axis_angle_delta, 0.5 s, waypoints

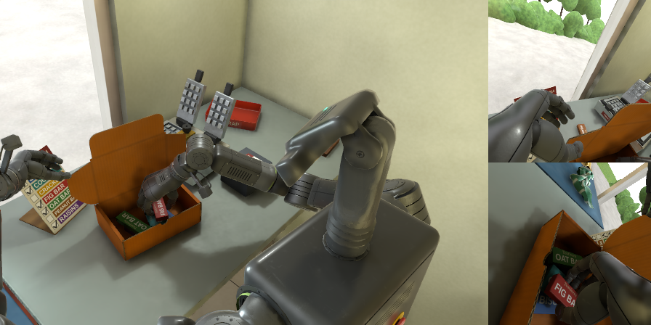R 552 -5 52, 23 -8 -97, 31 95 0, 33, tips 16 21 124, 21 69 126, 4 69 125, -12 62 121, -28 65 109. L 649 190 226, -4 -82 -57, -100 5 0, 37, tips 15 -22 124, 21 -74 125, 4 -74 125, -12 -74 122, -28 -77 109. Base. Camera -142 413 870, 53 -57 -63, -68 -73 8

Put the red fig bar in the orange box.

right position: 0.0 -0.4 5.2; rotation: 0.59 0.40 -0.70 2.9; gripper: 4.9; thumb: 0.0 -0.6 0.0; index: 0.0 1.1 0.0; middle: 0.0 1.0 0.1; ring: 0.0 1.8 0.1; little: 0.1 1.6 0.0
left position: 0.0 0.0 0.0; gripper: 3.6; thumb: 0.0 0.1 0.0; index: 0.0 0.2 0.0; middle: 0.0 0.2 0.0; ring: 0.0 0.0 0.0; little: 0.0 0.2 0.1
base: 0.0 0.0 0.0
